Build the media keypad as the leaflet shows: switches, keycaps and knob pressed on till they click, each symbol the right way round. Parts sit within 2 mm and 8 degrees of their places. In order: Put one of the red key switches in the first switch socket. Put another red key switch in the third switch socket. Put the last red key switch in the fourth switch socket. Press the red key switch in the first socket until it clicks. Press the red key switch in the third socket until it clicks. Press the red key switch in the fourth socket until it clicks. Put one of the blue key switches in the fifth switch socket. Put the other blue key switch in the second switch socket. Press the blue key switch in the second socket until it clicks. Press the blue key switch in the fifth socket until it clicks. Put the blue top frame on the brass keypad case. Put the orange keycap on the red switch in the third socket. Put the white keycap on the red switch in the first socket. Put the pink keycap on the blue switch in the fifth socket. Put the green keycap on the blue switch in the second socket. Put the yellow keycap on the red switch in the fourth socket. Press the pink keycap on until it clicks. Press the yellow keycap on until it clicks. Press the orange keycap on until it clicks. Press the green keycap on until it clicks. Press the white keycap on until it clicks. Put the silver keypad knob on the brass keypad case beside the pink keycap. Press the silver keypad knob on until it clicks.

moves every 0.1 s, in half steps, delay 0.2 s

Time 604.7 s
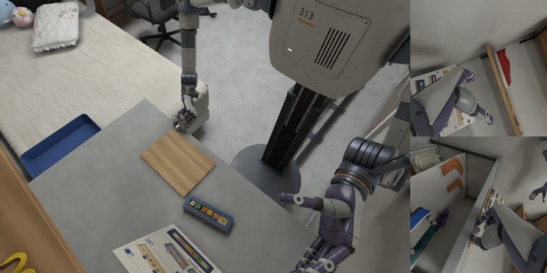C558 R464711397435542437570500428014t515527625i515568626m506543574r490540566l478539559e484613475 L533595263403486482486474595096t515512623i521394624m504394625r487393622l472396602e630655316

Rt500506500i500493500
Rt500503499i500496499
Rt500507498i501493498m500500499r500500499l501500499
Rt501512496i502489496m500500497r500500497l501500497
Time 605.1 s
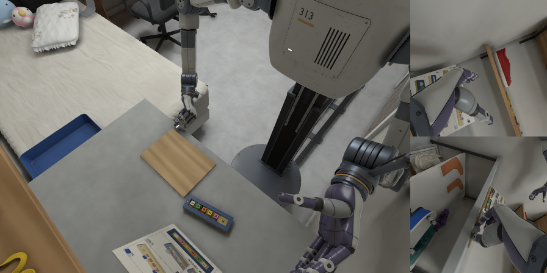C558 R464711397435542437570500428006t515532625i515563626m506543574r490540566l478539559e484613475 L533595263403486482486474595096t515512623i521394624m504394625r487393622l472396602e630655316

Rt501513496i502488496
Rm500500497r500500497l501500497
Rm500500497r500500497
Rm500500497l500500498
